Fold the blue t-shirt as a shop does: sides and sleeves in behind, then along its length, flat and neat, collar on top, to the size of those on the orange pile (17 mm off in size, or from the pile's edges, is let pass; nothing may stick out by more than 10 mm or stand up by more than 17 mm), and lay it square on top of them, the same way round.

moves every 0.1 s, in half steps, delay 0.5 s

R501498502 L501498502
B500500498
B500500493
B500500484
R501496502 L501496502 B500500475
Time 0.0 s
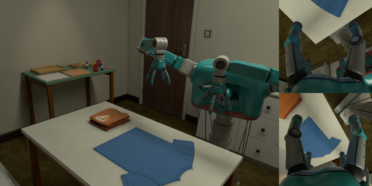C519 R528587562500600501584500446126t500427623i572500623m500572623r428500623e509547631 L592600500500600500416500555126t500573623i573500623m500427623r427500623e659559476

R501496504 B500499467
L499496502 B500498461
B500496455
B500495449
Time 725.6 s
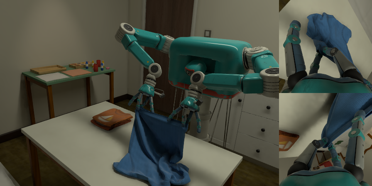C519 R503612517464585461444447437000t500500623i583500619m500512627r425500622e478524579 L549611471465585460443447438000t500495621i576500622m500488627r424500622e624553448

Re503512511 Le501516498
Re503514511 Le501516498
Re503514511 L501498502e501516498
R500496500e503514511 Le501516498
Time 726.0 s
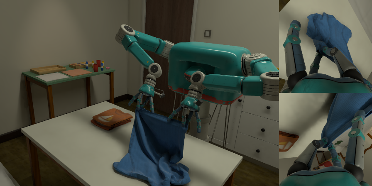C519 R503612517465585460443447437000t500500623i583500619m500512627r425500622e478526581 L549611471465585460443447438000t500495621i576500622m500488627r424500622e624556447

Re503516511 Le501514498
R500498500e503516511 Le501516498
Re503516511 Le501516498
Re503516511 Le500516500
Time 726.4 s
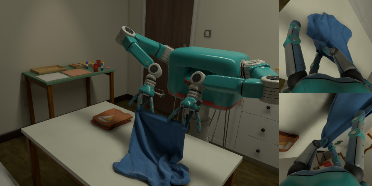C519 R503612518465585460443447437000t500500623i583500619m500512627r425500622e478529584 L549611471465585460443447438000t500495621i576500622m500488627r424500622e624559446

Re503516511 L499498502502500501500e500514500
Re502512507 Le500512500
R502498501e501510504 Le498510499
Re501510504 Le498508499
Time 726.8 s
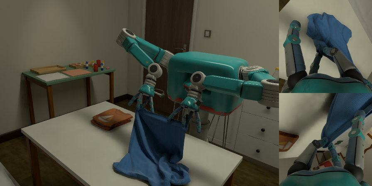C519 R503612517465585460443447437000t500500623i583500619m500512627r425500622e479532587 L549611471465585460443447438000t500495621i576500622m500488627r424500622e624563446

L502500501
Re501506502 Le498506499
R501500502
hold
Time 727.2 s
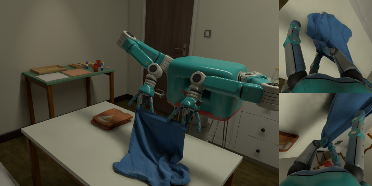C519 R503612517465585461444447437000t500500623i583500619m500512627r425500622e479535589 L549611471465585461443447437000t500495621i576500622m500488627r424500622e624566446

hold
hold
hold
hold
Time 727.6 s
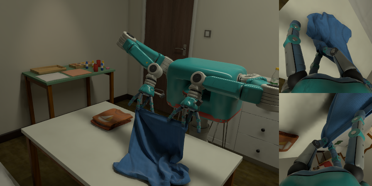C519 R503612517465585460444447437000t500500623i583500619m500512627r425500622e480536590 L549611471465585461443447437000t500495621i576500622m500488627r424500622e624567446

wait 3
R504500501 L505500504501500498500
R510502503503502497500 L509502505503500497500
R515504506505502495500 L513506506505500495500
R519506507506500493500 L519508507508500494500
R523508508508500492500 L523510508508500492500
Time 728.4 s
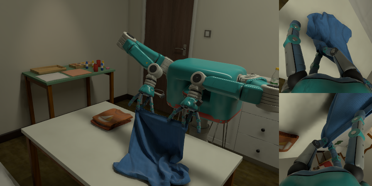C519 R503612517465585461444447437000t500500623i583500619m500512627r425500622e479536590 L549611471465585461443447437000t500495621i576500622m500488627r424500622e624567446

R526512509510500493500 L525514509509500490500
R528514512511500491500 L528516512511500491500
R530514512511500489500 L529516514513500491500
R532514513511500489500 L531516515511500489500
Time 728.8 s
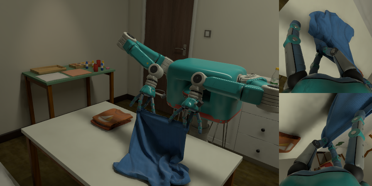C519 R505613518466587463442450436000t500500623i583500619m500512627r425500622e480537589 L551612472467587463441451436000t500495620i576500622m500488627r424500622e624568445

R532516513511500491500 L532518513511500489500
R531518515511500491500 L531520515511500489500
R531518515511502489500 L531518517511500489500
R533516515511502489500 L531518517513498489500t500483486
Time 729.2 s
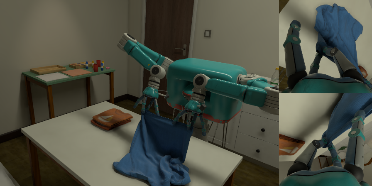C519 R511617521473592470439460432000t500500623i583500619m500512627r425500622e480538586 L557616474473592470438460432000t500495620i576500622m500488627r424500622e627569445

R533516515511500489500 L531518515513498489500
R533518517511500491500e507508483 L533520515511500491500
R531518517511500491500 L533520517509500490500
R533518517511500491500 L533518517509500490500
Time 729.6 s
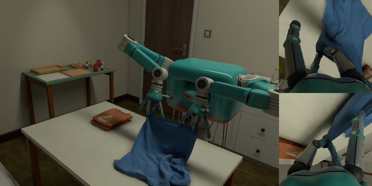C519 R517621523479595477436469429000t500500623i583500619m500511627r425500622e481540583 L563620477480595477436470430000t500495620i576500622m500488627r424500622e630571444

R533520517509500490500 L532520519511500491500
R532520519509500490500 L532522519510500493500
R532520519509500490500 L532520519510500493500
R534520520508500492500 L534520520511500491500
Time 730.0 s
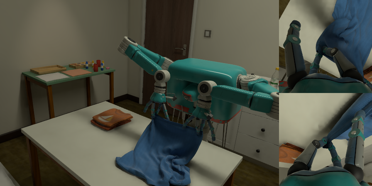C519 R525626527488598487434482428000t500500624i583500619m500511627r425500622e482542579 L570626481489598487434483427000t500495620i576500622m500488627r424500622e634574443

R534520520510500493500 L534522520509500490500
R533522522511500491500 L533524522509500490500
R533522524509500490500 L532524526511500491500e511510499
R532524528508500492500e507516481 L534524528508500492500
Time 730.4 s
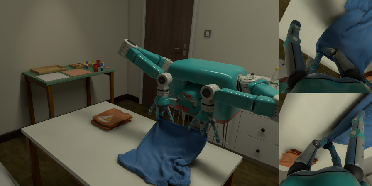C519 R532631531495600494433493427000t500500624i583500619m500511627r425500622e482545575 L578631485495600494433493426000t500495620i576500622m500488627r424500622e637577443

R534526528508500494500 L534524528506500493500
R534524528505500495500 L532526528505500495500
R529524529505500495500 L530526527505500495500
R523518523 L525518523505500497500
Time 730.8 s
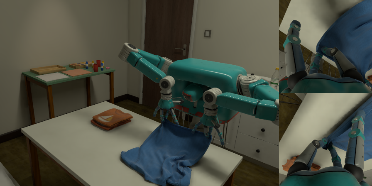C519 R540636536502600502432503426000t500500624i583500619m500511627r425500622e483550571 L585636489503600502433503426000t500495620i576500622m500488627r424500622e640581442

R518512517503500497500 L517514519503502497500e507556506
R515510514503500497500 L514512516503502497500e513624522
R513510514 L510510515502502499500e512672547
R511508511502500499500 L511508511502500499500e510674569
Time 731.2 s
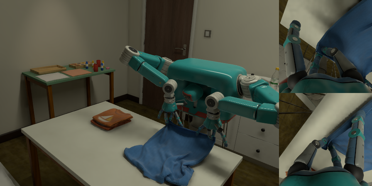C519 R547642542506600507433509427000t500500624i583500619m500511627r425500622e485554567 L592643495507600507434510426000t500495620i576500622m500488627r424500622e641584443

R506502508 L509504505501498498500e506608554
hold
hold
hold
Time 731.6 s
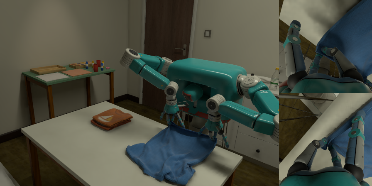C519 R550645545508599509433513427000t500500624i583500619m500511627r425500622e486557564 L596646499509599510433513427000t500495620i576500622m500488627r424500622e643599445

R502498501
hold
hold
hold
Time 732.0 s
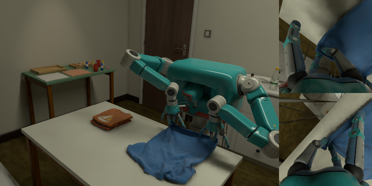C519 R552646547509599510433514427000t500500624i583500619m500511627r425500622e486558563 L597647500510599510434514427000t500495620i576500622m500488627r424500622e645623454

hold
hold
hold
hold
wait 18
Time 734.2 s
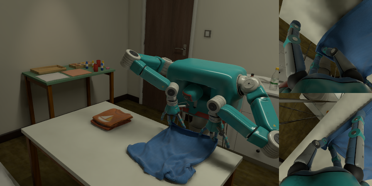C519 R552646547509599510433514427000t500500624i583500619m500511627r425500622e487558563 L597647500510599510434514427000t500494620i576500622m500488627r424500622e645622454

hold
hold
hold
hold
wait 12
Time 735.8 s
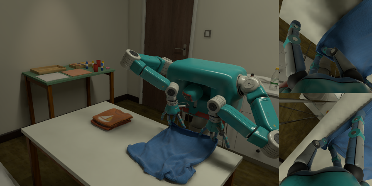C519 R552646547509599510433514427000t500500624i583500619m500511627r425500622e487558563 L597647500510599510434514427000t500494620i576500622m500488627r424500622e645622454

hold
hold
hold
hold
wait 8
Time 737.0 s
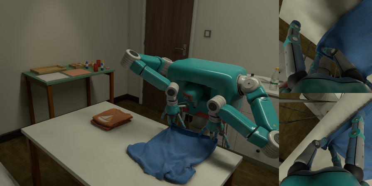C519 R552646547509599510433514427000t500500624i583500619m500511627r425500622e487558563 L597647500510599510434514427000t500495620i576500622m500488627r424500622e645622454

hold
hold
hold
hold
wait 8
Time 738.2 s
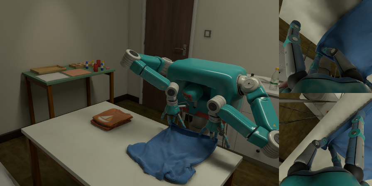C519 R552646547509599510433514427000t500500624i583500619m500511627r425500622e487558563 L597647500510599510434514427000t500495620i576500622m500488627r424500622e645622454

hold
hold
hold
hold
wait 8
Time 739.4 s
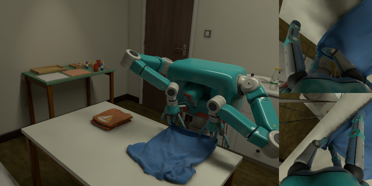C519 R552646547509599510433514427000t500500624i583500619m500511627r425500622e487558563 L597647500510599510434514427000t500494620i576500622m500488627r424500622e645622454

hold
hold
hold
hold
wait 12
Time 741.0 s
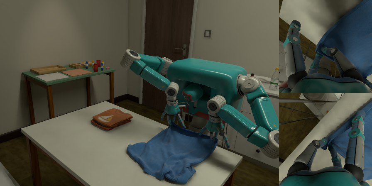C519 R552646547509599510433514427000t500500624i583500619m500511627r425500622e487558563 L597647500510599510434514427000t500495620i576500622m500488627r424500622e645622454

R501500502 L503500503
R501504502 L503504503
R503508503501500498500 L503508503502500501500
R503510503503500497500 L503510503502500499500e511494497
R503512503503498497500 L505512504502500499500e510488493
R505514504 L505514504502500499500e510490494
R505514504502500499500 L505516504502500499500e509494496
R503514503503500497500 L503516503502500499500e509492496
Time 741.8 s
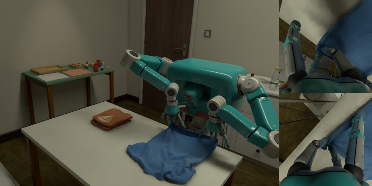C519 R552647547509599510433514427000t500500624i583500619m500511627r425500622e487559563 L597648500510599510434514427000t500494620i576500622m500488627r424500622e645623455

R501514504 L503514503502500499500e507490496
R501512504 L501510502502500499500e504490495
R503508503 L501506502e502490494
R502504501 L501504502e502488494
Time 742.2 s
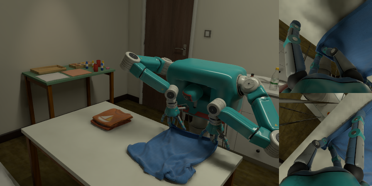C519 R552650547511599512434516427000t500500624i583500619m500511627r425500622e486562562 L598651501511599512434516427000t500494620i576500622m500488627r424500622e648621454

L502502501
R501498502
hold
hold
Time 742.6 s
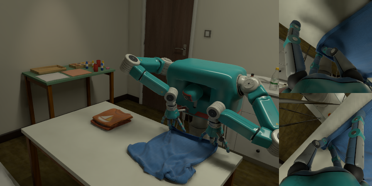C519 R553654548513598513434518427000t500500624i583500619m500511627r425500622e486565562 L599655502512598514434519427000t500494620i576500622m500488627r424500622e649619453

hold
hold
hold
Rt500520485m500465473r499500500 Lt500484487m500540468
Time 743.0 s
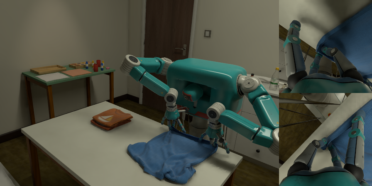C519 R553655548512598513434518427000t500500624i583500619m500511627r425500622e486565561 L599656502512598514434519427000t500495620i576500622m500488627r424500622e649618452

Rt500510491i504500497m500474481r494500497 Lt500493493i505500497m500530477r495500498
Rt500489500i507500495m500495492r486500492 Lt500514502i512500493m500508491r486500492
Rt500478500i512500491m500511496r487500492 Lt500526503i515500491m500491496r484500491
Rt500481500m500514497r488500493 Lt500529504i515500490m500488496r486500491
Rt500482500m500517501r491500494 Lt500524502i511500492m500484499r490500492
Rt500493500m500509501r493500494 Lt500509500m500491500
Ri503500497m500503501r495500496 Lt500501500i504500497m500497501
R500498500501500498500i502500498 Lm500501500
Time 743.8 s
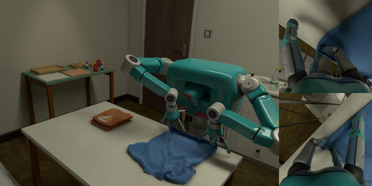C519 R553654548512598513434518427001t500495623i585500617m500509623r417500618e486565561 L599656502512598514434519427000t500499619i582500618m500488625r417500618e649618452

R502498501502500499500r497500497 L501498502501500498500t500492497i498500501m500511496r498500498e497494495
R503498503502500499500i502500498r498500498 Lt500486494i496500504m500520491r501500501e496486493
R503498503502500499500 L501498502502500499500t500487494i495500504r503500503
R503498503503500497500r497500498 L503496505503500497500t500494498i495500504m500508497r505500504e498486491
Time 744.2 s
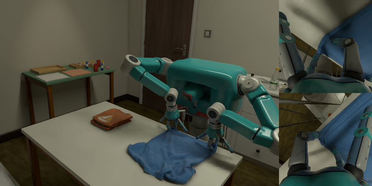C519 R553654548512598513434518427035t500476623i595500610m500524623r406500611e486565561 L599656502512598514434519427037t500526623i595500610m500476622r407500611e649618452

R503498505503500497500 L505498505503500497500t500511505i503500497m500485507r496500497
R503498505r498500498 L503498503502500499500
R505496504502500499500 L505496504502500499500r493500494
R505496504503500497500 L505494505503500497500r497500497
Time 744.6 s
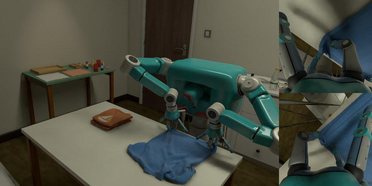C519 R553655548513598515434520427035t500476623i594500610m500524623r405500610e486566561 L599656502513598515434520427021t500518620i594500610m500484620r408500612e649616451

R503496505503500497500 L503496505503500497500t500501500r497500497
L503496503502500499500m500499500r497500497
R503492503 L503492503r498500498e499490496
R503488503 L503488503e496482491
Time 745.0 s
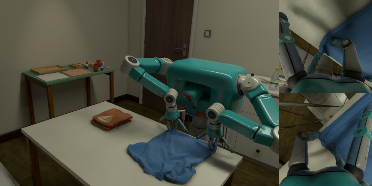C519 R554655549515597516435523428035t500476623i594500610m500524623r404500608e486567562 L599656503515597517434523428024t500520622i594500611m500483621r408500613e649614450

R499482502 L501482502e493476490
R498476499 L498478499r498500498e493474490
R497470495 L495470495r498500498e491474489
R496466493 L493464494r496500496
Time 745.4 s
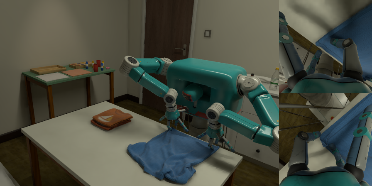C519 R555654549517597519435525428035t500476623i594500610m500524623r404500608e485567562 L600655503517597519435525428034t500524623i596500608m500476623r407500611e649614450

R493462490 L492460492
R489462489 L491462489
R489470489 L491470489
R491478489 L490478491
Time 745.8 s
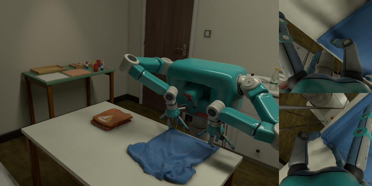C519 R554650549517597518435525428035t500476623i594500610m500524623r404500608e485565563 L600651503517597519435525429034t500524623i596500608m500476623r408500612e647610448

R497488495 L495486495
hold
L502498501
hold
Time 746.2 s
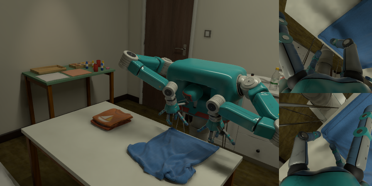C519 R552642547517597519435525428035t500476623i594500610m500524623r404500608e484560566 L598643501517597519435525428034t500524623i596500608m500476623r408500612e645604446

hold
hold
hold
L500500500
hold
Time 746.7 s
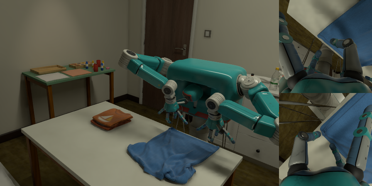C519 R551641546517597519435525428035t500476623i594500610m500524623r404500608e483559567 L597641500517597519435525429034t500524623i596500608m500476623r408500612e644602446

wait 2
B496500500
B484500500
B474500500
B472500502
B481500503
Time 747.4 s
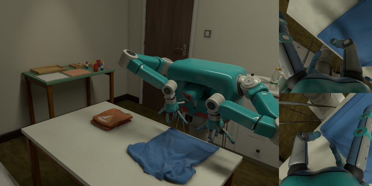C519 R551641546517597519435525428035t500476623i594500610m500524623r404500608e483559567 L597642500517597519435525428034t500524623i596500608m500476623r408500612e644603446

R495500495 B493500499
B498500489
B499500474
R504496507 L503496505500500500500 B500499457
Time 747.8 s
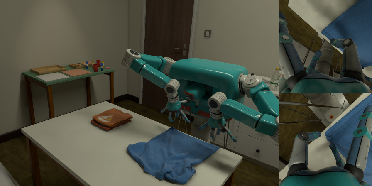C519 R557640553517597519435525428035t500476623i594500610m500524623r404500608e487559572 L603642506517597519434525429034t500524623i596500608m500476623r408500612e648603450

R501496504500502500500 B500498445
B500497435
L499498502 B501495428
B501493429
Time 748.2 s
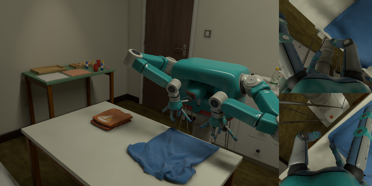C519 R558641555518597519434526430035t500476623i594500610m500524623r404500608e491559576 L603642507518597519433526430034t500524623i596500608m500476623r408500612e650603453

B501490432
B501488435
B501485442
B501483451
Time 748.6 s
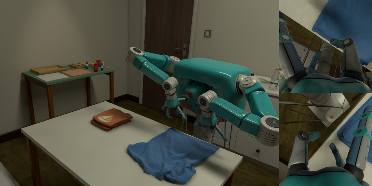C519 R555640563521597515422526443035t500476623i594500610m500524623r404500608e492559594 L591642509520597516422526442034t500524623i596500608m500476623r408500612e631603447

B501481460
B502480470
B503479484
hold
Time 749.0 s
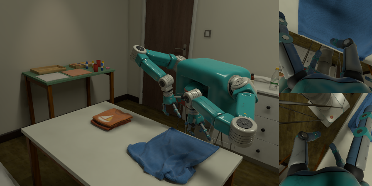C519 R553640572523597510412526460035t500476623i594500610m500524623r404500608e497559616 L577642512523597511412526459034t500524623i596500608m500476623r408500612e602603444

hold
hold
R500498500500498500500
hold
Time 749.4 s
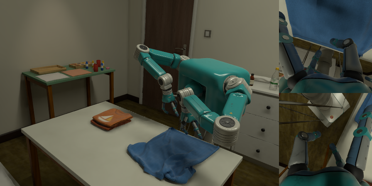C519 R553640577524597508409525469035t500476623i594500610m500524623r404500608e503559629 L571642515524597509409526468034t500524623i596500608m500476623r408500612e586603445

R502498501
hold
hold
hold
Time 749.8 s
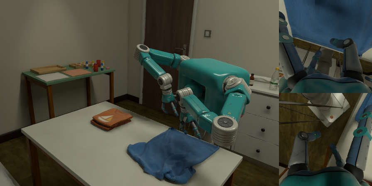C519 R552640578524597508408526469035t500476623i594500610m500524623r404500608e503559629 L570642515524597508408526469034t500524623i596500608m500476623r408500612e584603445

R501498498500496500500t500497500m500504500 L494496498499502502500t500504500m500496500 B500500500
R497496495499490502500 L487494496499506502500
R498496493497484503500t500497500m500503500 L479490494501508504500e492478498
R493498488498478501500 L470488489500510506500e491464495
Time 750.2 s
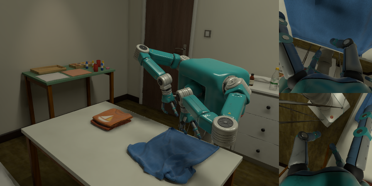C519 R552641577524597508409526469035t500476623i594500610m500524623r404500608e503559629 L570642515524597508408526469034t500524623i596500608m500476623r408500612e584603445

R492498485498474501500 L462488487500514506500e490470497
R494496486497470503500 L458488486500516508500
R492496483496466505500 L454488485499516510500
R491496481495464505500 L450486484499518510500
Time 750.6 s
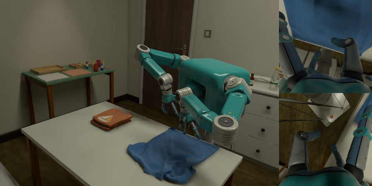C519 R553640577523597509410525464040t500473623i594500610m500527623r404500608e503559628 L568641515523597508407525472040t500527623i596500608m500473623r408500612e584602445

R491496479495462503500 L448488485499520510500
R495498482497462503500 L450490486499518510500
R495498482496464505500 L452490487499518510500
R495496482495464505500 L452490487499518510500
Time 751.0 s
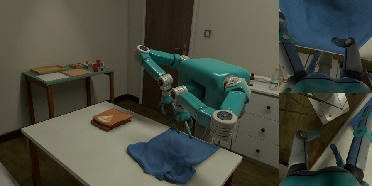C519 R550640574520597511420523445041t500472623i594500610m500527623r404500608e503559625 L559639511519598505404519482042t500528623i596500608m500472623r408500612e582596444

R494496484495462505500 L454492487499518510500
R496498484496462505500 L453494489501518511500
R498498485497464503500 L455494490501520511500
R498498485495464503500 L455496490499520510500
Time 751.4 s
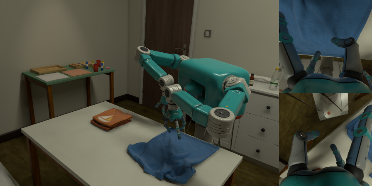C519 R548640569514598513438519424041t500472623i594500610m500527623r404500608e504560620 L547637508512599503401512496042t500528623i596500608m500472623r408500612e579594446

R497498487495462503500 L457496492499518510500
R499498487497464503500e506496487 L457496492499518510500
R500498485495466503500e505496489 L458496493499520510500
R500498485496466501500e502502492 L458496494500520508500
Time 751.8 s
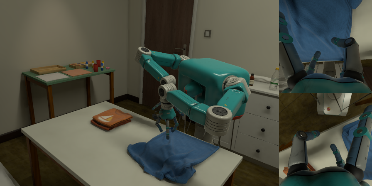C519 R547640565507599513462514409041t500472623i594500610m500527623r404500608e505561616 L536636505505600502401505510042t500528623i596500608m500472623r408500612e577593447

R501500488496468499500e502506492 L458498494499522504500
R502502486496468499500 L458502494499524502500
R502502486496468499500 L460502495500526500500
R504504487496468499500 L460502495498526499500
